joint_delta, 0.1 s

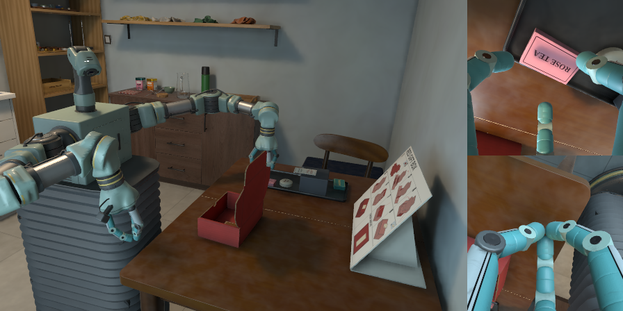R joints 97 75 -79 138 130 -107 -63, 363 -298 122, 22 13 -97, -93 34 -17, 3, tips 0 -9 146, 8 4 147, -8 5 146. L joints 103 46 -106 71 -112 105 43, 580 377 77, 0 0 -100, 60 80 0, 70, tips 0 43 147, 37 -21 146, -37 -21 147. Torso joints 196. Base. Camera 793 -962 620, -24 91 -34, 96 27 4

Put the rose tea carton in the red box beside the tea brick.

R500500500500500500500501i500500500m500500500 L493501502502499494507501t500500500i500500500m499499500 B500500500
